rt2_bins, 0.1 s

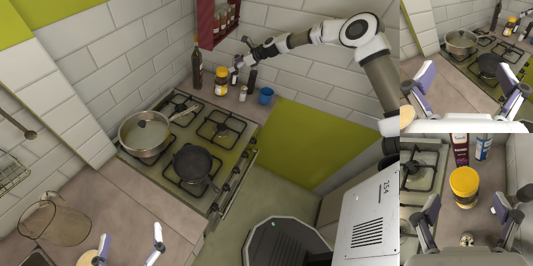R 760 -515 209, 77 9 -63, 11 -99 0, 84. L 595 338 334, 67 -71 -21, -72 -69 2, 96. Camera 424 315 773, 34 -50 -80, -84 -54 -2

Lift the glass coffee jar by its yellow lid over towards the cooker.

0 128 128 128 128 128 128 32 128 128 128 128 128 128 0
